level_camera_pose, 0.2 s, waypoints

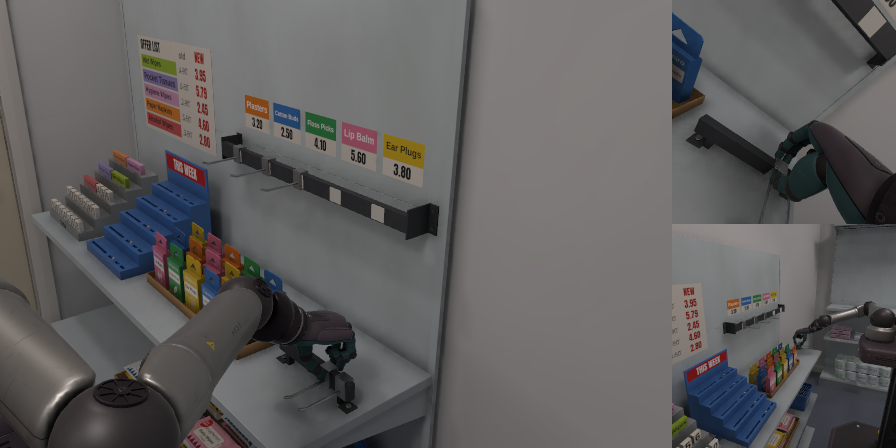R -2 589 849, 19 97 15, 75 -24 61, 18, tips 15 27 124, 23 61 125, 7 60 125, -10 40 66, -22 39 60. Base. Camera 642, 0 37 93, 100 -1 0
R499647462519597515575476561018t500500500i500500500m500500500r500500500l500500500 B500500500

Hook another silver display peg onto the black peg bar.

R499647462519597515575476561000t501513497i499493498m499495497r500500497l501501498
